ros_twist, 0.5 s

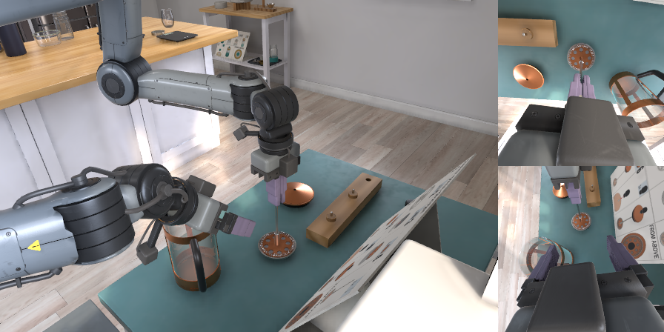R 277 56 214, 19 68 -70, 97 -26 0, 94. L 320 216 153, 0 0 -100, -45 -89 0, 5. Base. Camera 528 -390 636, -34 77 -53, 93 37 -6

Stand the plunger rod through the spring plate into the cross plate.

right_twist: {linear: {x: 0.000, y: 0.000, z: 0.000}, angular: {x: 0.00, y: 0.00, z: 0.00}}
right_gripper: {position: 0.094}
left_twist: {linear: {x: 0.000, y: -0.001, z: 0.000}, angular: {x: -0.01, y: 0.00, z: -2.25}}
left_gripper: {position: 0.000}
cmd_vel: {linear: {x: 0.000, y: 0.000}, angular: {z: 0.000}}
